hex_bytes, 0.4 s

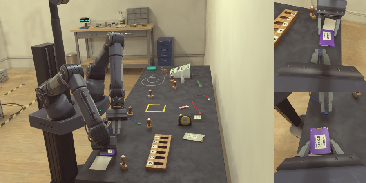R -183 718 1217, 3 76 65, 100 0 -5, 69. L -147 686 1335, -4 68 -73, -100 0 5, 13. Base. Camera 733, -2 33 94, 100 6 0

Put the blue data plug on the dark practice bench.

8BD810703800800800262A346CF4367D6874814FEE800800800
